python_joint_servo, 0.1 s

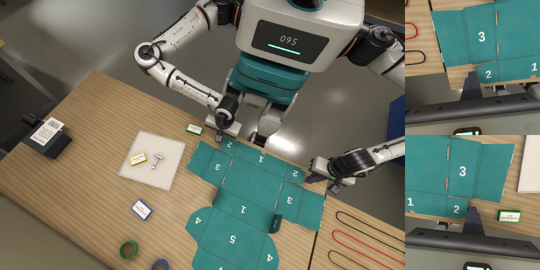R joints 77 33 -97 116 74 -82 88, 358 -101 34, 0 0 -100, -7 -100 0, 0. L joints 79 66 -99 116 77 -75 48, 384 305 35, 0 0 -100, -7 -100 0, 0. Torso joints 362. Base. Camera 708 -65 809, -40 -13 -91, -37 93 3
right.servo_j([1.337, 0.580, -1.701, 2.024, 1.283, -1.427, 1.543])
right.gripper.move(0.000)
left.servo_j([1.378, 1.157, -1.728, 2.019, 1.350, -1.312, 0.832])
left.gripper.move(0.000)
torso.move(0.362)
base.move(0.000, 0.000, 0.000)

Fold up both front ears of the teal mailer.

right.servo_j([1.314, 0.599, -1.726, 2.018, 1.251, -1.353, 1.527])
left.servo_j([1.375, 1.160, -1.775, 1.991, 1.366, -1.230, 0.800])
